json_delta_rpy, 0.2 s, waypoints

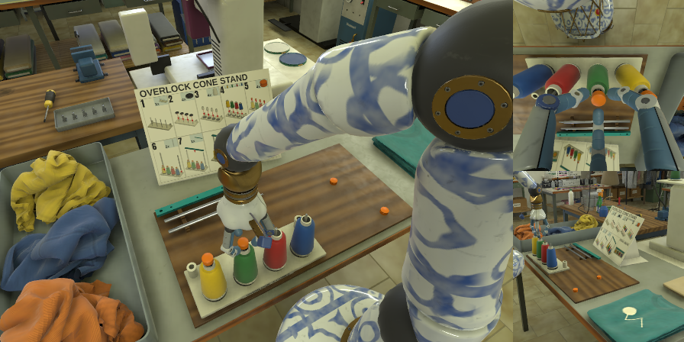R 365 118 176, 1 1 -100, 51 86 1, 32, tips 0 -24 147, 21 12 146, -21 12 146. Base. Camera 28 261 732, 63 -33 -70, -47 -88 -1

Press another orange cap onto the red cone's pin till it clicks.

{"arm": {"position": {"x": 0.3, "y": -1.3, "z": 6.8}, "grip": 0.24, "thumb": {"thumb_x": 0.0, "thumb_y": -0.5, "thumb_z": 0.3}, "index": {"index_x": 0.8, "index_y": 0.6, "index_z": 0.4}, "middle": {"middle_x": -0.4, "middle_y": 0.0, "middle_z": 0.4}}, "base": {"forward": 0.0, "left": -0.1, "turn_left": 0.0}}
